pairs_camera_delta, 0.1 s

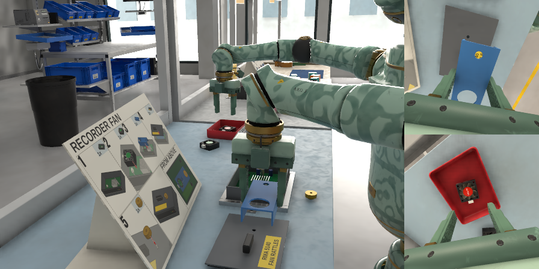R 89 -92 1511, 3 96 29, 81 15 -57, 62. L 116 121 755, 2 95 31, 96 7 -29, 57. Camera 1350, -3 -95 -30

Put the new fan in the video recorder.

R: position x=-19 y=-4 z=-43 rotation rx=+0.1 ry=+2.8 rz=+0.8 | L: position x=+0 y=+0 z=+0 grip=-6
